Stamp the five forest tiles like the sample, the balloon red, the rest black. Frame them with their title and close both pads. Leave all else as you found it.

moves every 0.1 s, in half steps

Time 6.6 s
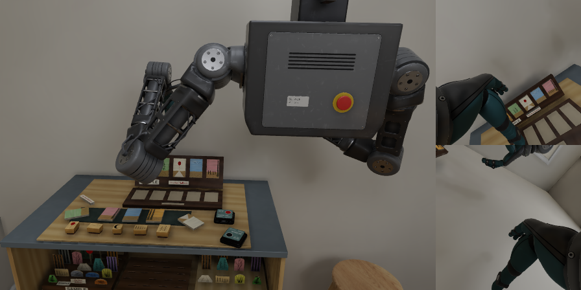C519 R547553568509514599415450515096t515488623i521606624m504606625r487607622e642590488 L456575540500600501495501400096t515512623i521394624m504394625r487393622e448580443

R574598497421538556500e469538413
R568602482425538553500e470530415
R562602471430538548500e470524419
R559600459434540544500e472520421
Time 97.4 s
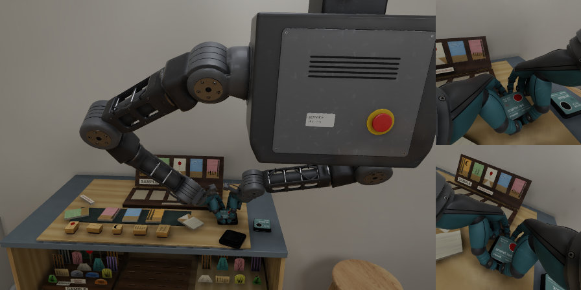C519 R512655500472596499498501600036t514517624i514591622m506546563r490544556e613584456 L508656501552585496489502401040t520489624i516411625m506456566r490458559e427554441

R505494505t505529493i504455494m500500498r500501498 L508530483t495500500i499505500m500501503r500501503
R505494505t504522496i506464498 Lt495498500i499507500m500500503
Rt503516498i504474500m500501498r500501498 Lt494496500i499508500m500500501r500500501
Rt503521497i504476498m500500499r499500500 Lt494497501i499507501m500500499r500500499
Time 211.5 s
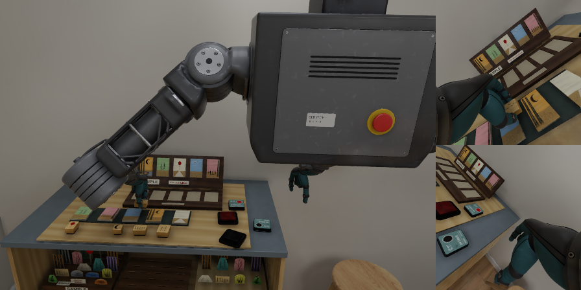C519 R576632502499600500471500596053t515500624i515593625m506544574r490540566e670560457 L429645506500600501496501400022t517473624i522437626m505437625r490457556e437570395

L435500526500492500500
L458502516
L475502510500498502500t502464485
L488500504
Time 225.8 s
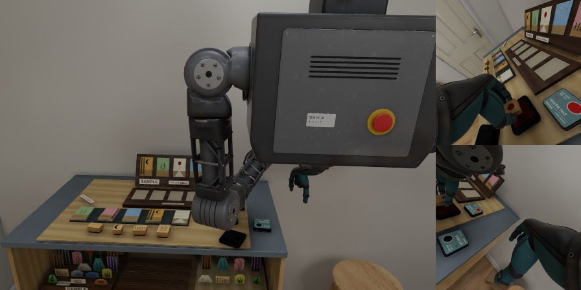C519 R576632502499600499471500596053t515500624i515593625m506544574r490540566e670560457 L513646501500600500600500499024t515473624i523435626m506434625r490457556e500599417

L493524509
L497526505
L500524502
L500518502
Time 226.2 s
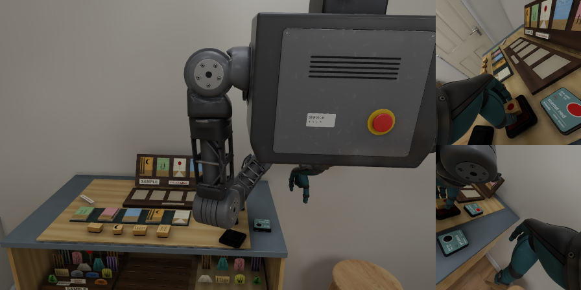C519 R576632502499600499471500596053t515500624i515593625m506544574r490540566e670560457 L512651502500600500600500501024t514473624i523435626m506434625r490457556e500599418

L500512500
hold
L501500494
L499488494
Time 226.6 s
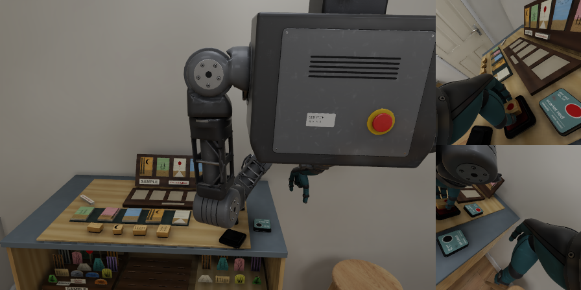C519 R576632502499600500471500596053t515500624i515593625m506544574r490540566e670560457 L512651502500600501600500501024t514473624i523435626m506434625r490457556e501599418

L487472496
L468462501
L437472501500502500500
L413486498e443500484
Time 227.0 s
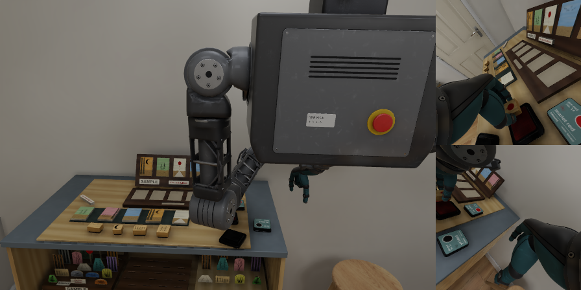C519 R576632502499600499471500596053t515500624i515593625m506544574r490540566e670560457 L506645502501600501600499500024t514473624i523435626m506434625r490457556e497599417

L398496496500504500500e434498479
L394500497e438494479
L398504496500504500500e444492478
L403504498500504502500e447492479
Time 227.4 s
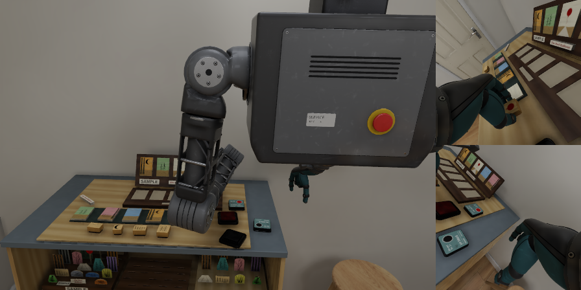C519 R576632502499600500471500596053t515500624i515593625m506544574r490540566e670560457 L484645502501600500600499498024t514473624i523435626m506434625r490457556e484598412

L417502498e455492484
L433502498500502500500
L457502498
L476502499
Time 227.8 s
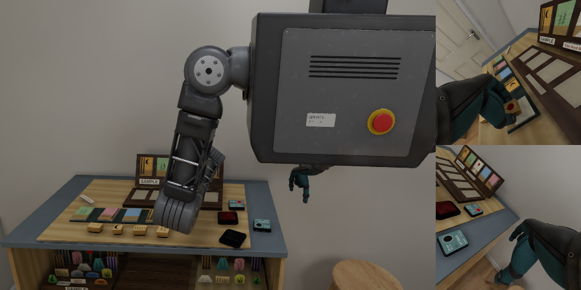C519 R576632502499600499471500596053t515500624i515593625m506544574r490540566e670560457 L470645501501600500600499496024t514473624i523435626m506434625r490457556e477596410

L490500499
L494500501
hold
hold
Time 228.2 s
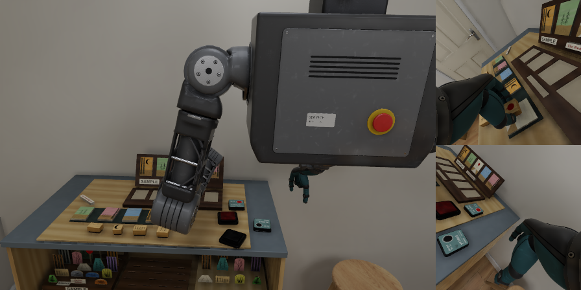C519 R576632502499600499471500596053t515500624i515593625m506544574r490540566e670560457 L468645501500600500600500496024t514473624i523435626m506434625r490457556e476596410

hold
L499508508500498500500
L500520516500496500500
L500528516500496500500
L499530510
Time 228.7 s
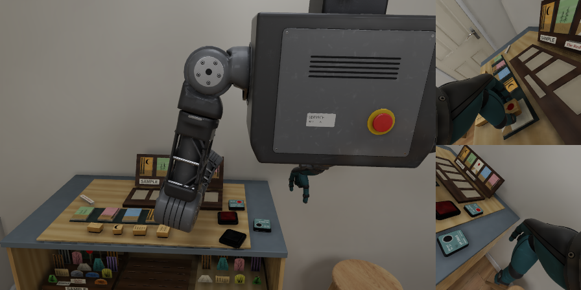C519 R576632502499600500471500596053t515500624i515593625m506544574r490540566e670560457 L468649504500600500600500498024t514473624i523435626m506434625r490457556e477597413

L498528502500498500500
L500522500
L502512500
L502506500
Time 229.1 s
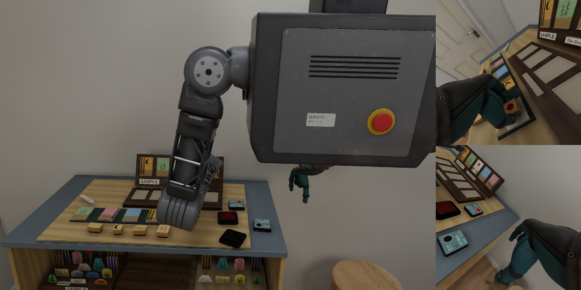C519 R576632502499600500471500596053t515500624i515593625m506544574r490540566e670560457 L468652504500600501600500499024t514473624i523435626m506434625r490457556e478597413

L502494500
L500480498
L485462496
L466454491
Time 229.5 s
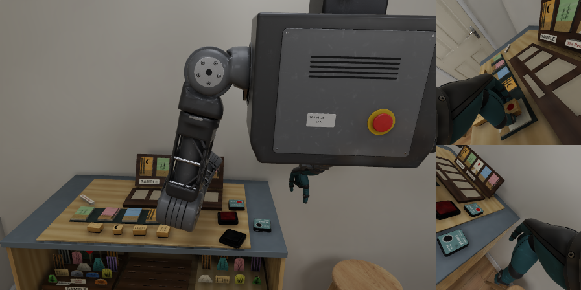C519 R576632502499600499471500596053t515500624i515593625m506544574r490540566e670560457 L467648504500600500600500499024t514473624i523435626m506434625r490457556e478597413

L435464481e459488480
L407480475e449484471
L391492469500498500500e449480467
L389496470
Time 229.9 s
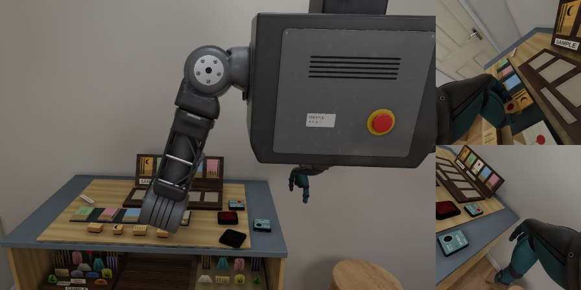C519 R576632502499600499471500596053t515500624i515593625m506544574r490540566e670560457 L450643500501600500600499499024t514473624i523435626m506434625r490457556e469594407

L389500470
L387500470
L386500468500498500500e458476476
L388500468e459476480
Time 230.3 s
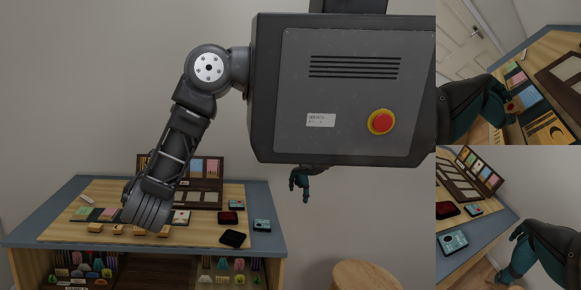C519 R576632502499600499471500596053t515500624i515593625m506544574r490540566e670560457 L427643494501600500600499500024t514473624i523435626m506434625r490457556e460589402

L389500470e461476483
L389500470e464476487
L389498470500498502500e464476491
L388500468e467478495
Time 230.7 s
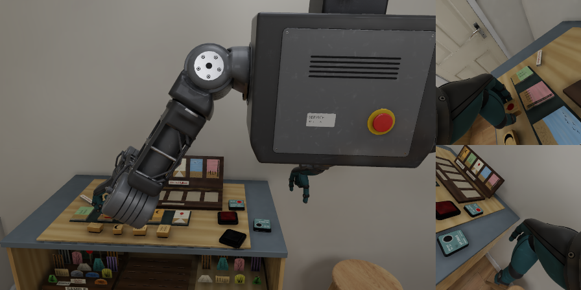C519 R576632502499600499471500596053t515500624i515593625m506544574r490540566e670560457 L404643487501600500600499501024t514473624i523435626m506434625r490457556e452584399

L390502467500498500500e468478501
L392504469e469478507
L406512475e473482512
L424526481e480490515
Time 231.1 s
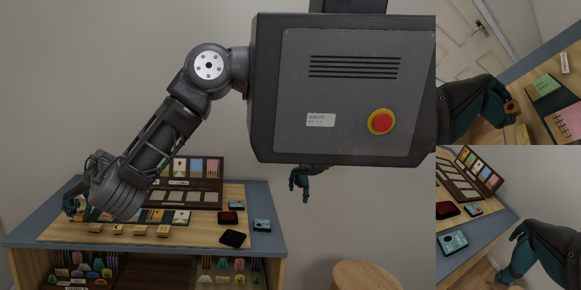C519 R576632502499600500471500596053t515500624i515593625m506544574r490540566e670560457 L382645482501600500600499502024t514473624i523435626m506434625r490457556e446580400

L458540488e492498517
L483548494e503506518
L498542498e506508515
L500530500e505506509
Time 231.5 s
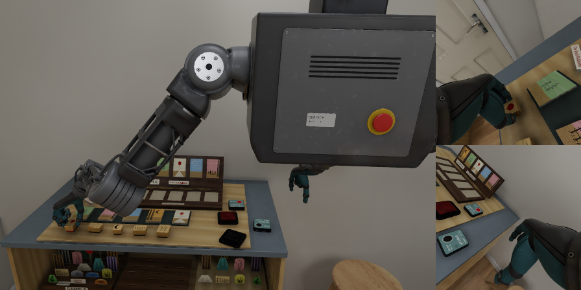C519 R576632502499600500471500596053t515500624i515593625m506544574r490540566e670560457 L376654480501600500600499502024t514473624i523435626m506434625r490457556e445580404

hold
L500504500500498500500
hold
hold
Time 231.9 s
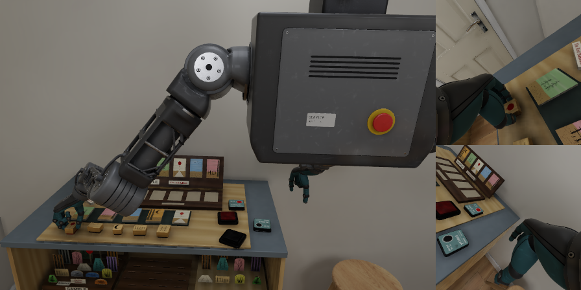C519 R576632502499600499471500596053t515500624i515593625m506544574r490540566e670560457 L376655480501600500600499503024t514473624i523435626m506434625r490457556e445581405

Lt504473491i499516495m500513496
Lt501490498i500505499m500504499
Lt500501500i500499500m500499500
Lt500503500i499497500m499497500
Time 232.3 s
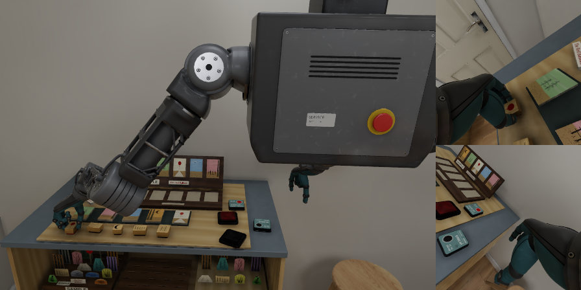C519 R576632502499600499471500596053t515500624i515593625m506544574r490540566e670560457 L376655480501600500600499503026t514474625i524435626m506433626r490457556e445581405

Lt500504500i499495500m500495500
Lt500509499i500489499m500490499r500502504
Lt501507500i500492500m500493500r500503506
Lt501503500i501496500m500497500r500503507
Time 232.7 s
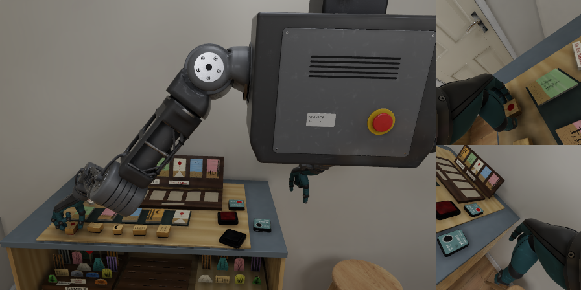C519 R576632502499600499471500596053t515500624i515593625m506544574r490540566e670560457 L376655480501600500600499503043t514483624i523425625m506424625r490459559e445581405

L500498500r500501506
L500488500
L500474502r500499503
L501462504500504500500
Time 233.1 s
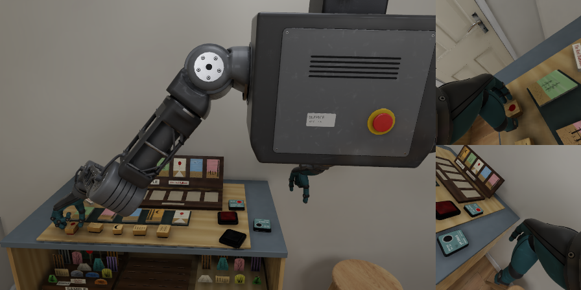C519 R576632502499600499471500596053t515500624i515593625m506544574r490540566e670560457 L376653480501600500600499503043t515482624i524425626m506425625r490460565e445580404

L499458506500510500500
L497466508500520500500
L498480514500528500500
L498494516500534500500
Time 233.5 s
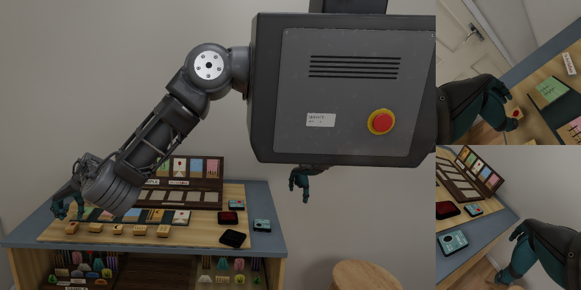C519 R576632502499600499471500596053t515500624i515593625m506544574r490540566e670560457 L376646482501600500599499490043t515482624i524425626m506425625r490460566e443578400

L497500521500536500500
L495502521500538500500e477476491
L495502521502538500500
L495502519502538500500
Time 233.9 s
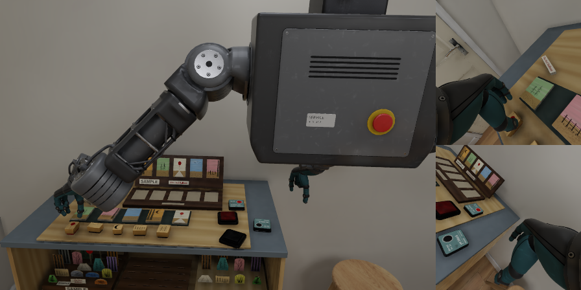C519 R576632502499600499471500596053t515500624i515593625m506544574r490540566e670560457 L375646486501600500593499464043t515482624i524425626m506425625r490460566e439573399

L497504519500538500500
L497504521500538500500
L497502521500538500500
L497502521502538500500
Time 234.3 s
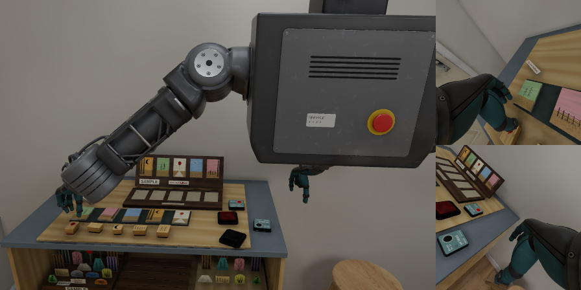C519 R576632502499600499471500596053t515500624i515593625m506544574r490540566e670560457 L374647490500600500580500440043t515482624i524425626m506425625r490460566e434568400

L497504521502538500500
L497504521500538500500
L497502521500538500500
L497502521500538500500
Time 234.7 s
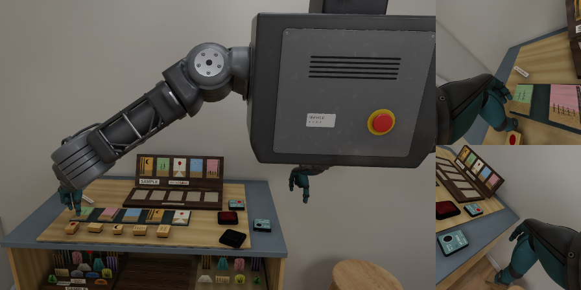C519 R576632502499600500471500596053t515500624i515593625m506544574r490540566e670560457 L374648495500600500560500420043t515482624i524425626m506425625r490460566e428561403

L497502519500538500500
L495502519500538500500
L495502521502538500500
L497502521502538498500
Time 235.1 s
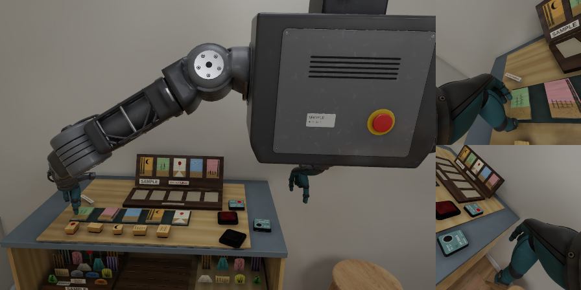C519 R576632502499600500471500596053t515500624i515593625m506544574r490540566e670560457 L372648499500600500537500407043t515482624i524425626m506425625r490460566e426559410

L499504520500538498500
L497502521500538500500
L499502518500536500500
L498502516500532500500
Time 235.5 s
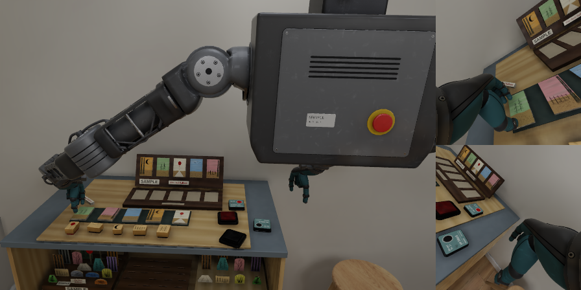C519 R576632502499600500471500596053t515500624i515593625m506544574r490540566e670560457 L372649503501600500512500401043t515482624i524425626m506425625r490460566e428564420

L498502512500524500500
L499502508500516500500
L501502504500510500500
L500502502500506500500
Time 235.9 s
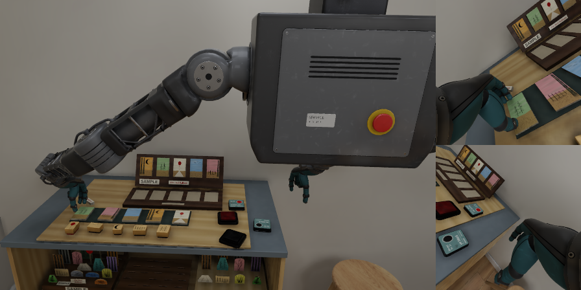C519 R576632502499600499471500596053t515500624i515593625m506544574r490540566e670560457 L372649505501600501498501400043t515482624i524425626m506425625r490460566e430564427

L500500502
hold
hold
L498500500
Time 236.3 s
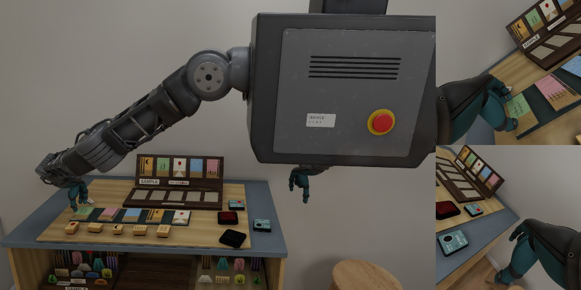C519 R576632502499600499471500596053t515500624i515593625m506544574r490540566e670560457 L372649505501600501497501400043t515482624i524425626m506425625r490460566e430564428

hold
hold
hold
L504504499500500502500t500505500i500494500m500494500
L510508499t500517500i500482500m500482500
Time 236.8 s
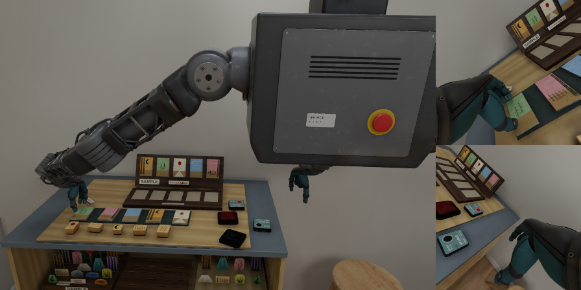C519 R576632502499600499471500596053t515500624i515593625m506544574r490540566e670560457 L372649505500600501497501400044t515483624i524424626m506423625r490460566e430564428

L514518498t500523500i500477500m500477500
L514526500
L508528501
L504526499
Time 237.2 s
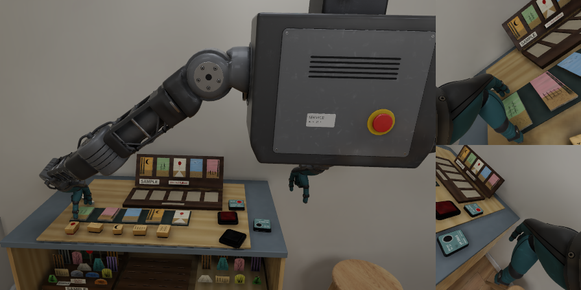C519 R576632502499600499471500596053t515500624i515593625m506544574r490540566e670560457 L375654505500600501497501400089t515505624i524401626m506401625r490460566e431566428

L500520500
L500514500
hold
hold
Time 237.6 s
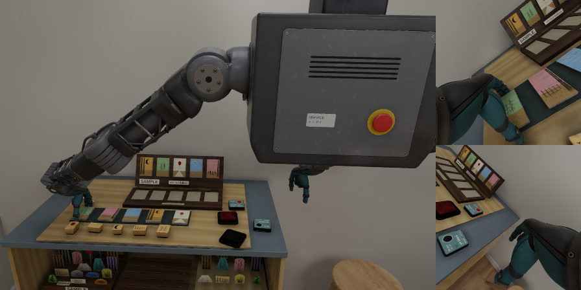C519 R576632502499600500471500596053t515500624i515593625m506544574r490540566e670560457 L375657505500600501497501400090t515506624i524401626m506401625r490460566e433567432

hold
Lt500495500i500504500m500505500
hold
Lt500495500m500505500
Lt500496500i500504500m501500500
Lt500495500
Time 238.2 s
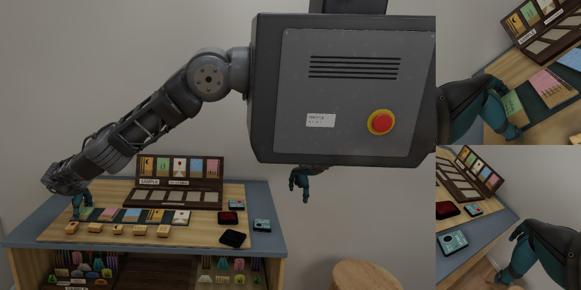C519 R576632502499600499471500596053t515500624i515593625m506544574r490540566e670560457 L375657505500600501497501400083t515501624i524405626m506402625r490460566e433567432

Lt500497500i499500500m500502500
Lt500493501i500502500m500505500r500500498
Lt501492501i500504501m500506500r500500497
hold
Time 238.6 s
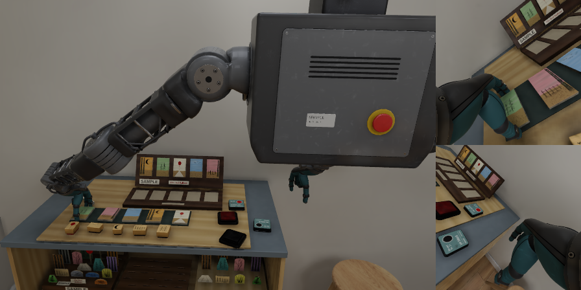C519 R576632502499600499471500596053t515500624i515593625m506544574r490540566e670560457 L375657505500600501497501400081t515499625i524404625m506402625r490460564e433567432

Lt501492501i500506501m500507500r500500497
Lr500500497
hold
Lr500500497
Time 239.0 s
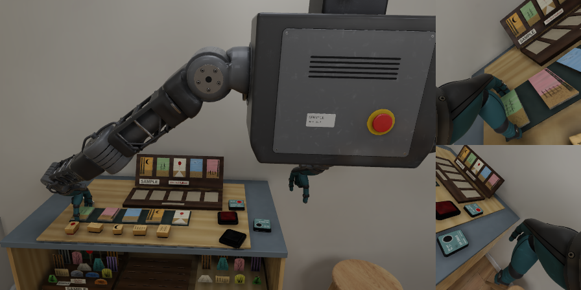C519 R576632502499600500471500596053t515500624i515593625m506544574r490540566e670560457 L375657505500600501497501400081t515499625i524404626m506403625r490460561e433567432

hold
L502494500
L500482500r500499497
L507464503
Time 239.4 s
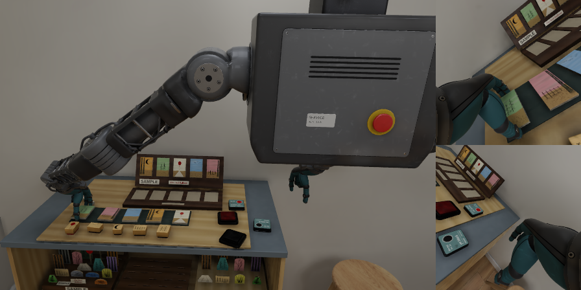C519 R576632502499600499471500596053t515500624i515593625m506544574r490540566e670560457 L375654505500600501497501400080t515499625i524405626m506404625r490459557e432567430

L522448513e477480437
L546452528t500491500m500504500r500499499e479476438
L575470542e486482456
L594486551e492490473
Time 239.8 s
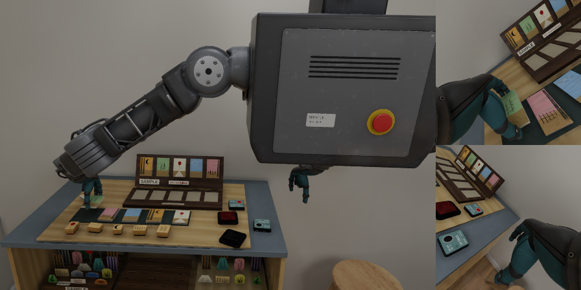C519 R576632502499600499471500596053t515500624i515593625m506544574r490540566e670560457 L386646511500600500497500400080t515500624i524405626m506404625r490458556e428563419

L599494554e496494488
L597498555e498498502
L597500555
L597500555
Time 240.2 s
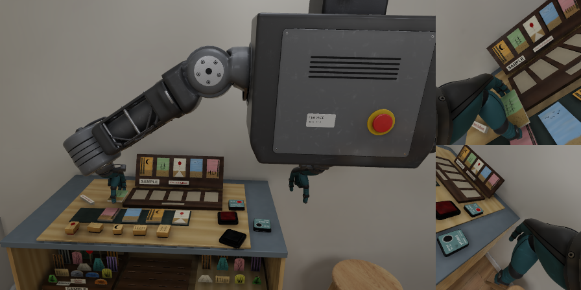C519 R576632502499600499471500596053t515500624i515593625m506544574r490540566e670560457 L407646522500600501497501400080t515500624i524405626m506404625r490458556e427562418

L597498555
L597500555
L597500555
L594502551
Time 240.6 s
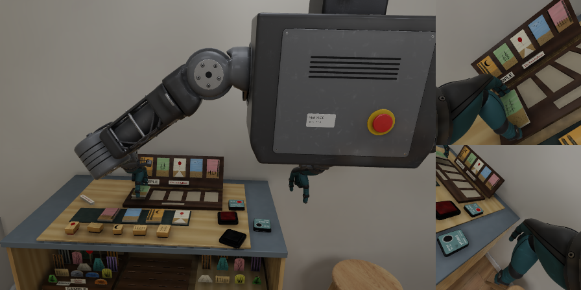C519 R576632502499600500471500596053t515500624i515593625m506544574r490540566e670560457 L427646533500600501497501400080t515500624i524405626m506404625r490458556e431567423

L588502548
L572506540
L553512531
L533518517
